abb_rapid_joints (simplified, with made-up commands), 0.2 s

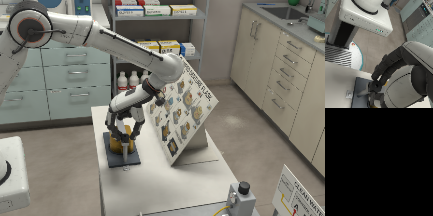R joints 6 30 88 -26 119 159, 523 -11 131, 1 1 -100, -88 48 0, 27, tips 21 42 177, 34 92 178, 9 90 179, -15 61 79, -31 59 72. Torso joints 522. Base. Camera 225 -909 824, 37 77 -52, 91 -40 6
MoveAbsJ [5.8,29.6,88.3,-26.1,118.8,159.4], v10, fine, tool0;
g_MoveTo 27.4;
Set_thumb [20.7,42.2,176.6];
Set_index [34.0,91.7,177.9];
Set_middle [8.8,90.2,178.8];
Set_ring [-14.6,60.8,79.4];
Set_little [-31.1,59.1,72.1];
Set_torso [522.1];
Set_base [0.0,0.0,0.0];

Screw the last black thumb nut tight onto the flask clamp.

MoveAbsJ [1.2,30.6,86.9,-37.6,123.0,143.5], v300, fine, tool0;
g_MoveTo 36.1;
Set_thumb [20.8,38.3,176.6];
Set_index [34.1,96.0,178.0];
Set_middle [8.8,96.2,177.8];
Set_ring [-14.6,59.8,81.4];
Set_little [-31.1,58.1,74.1];
Set_base [0.1,0.1,0.0];
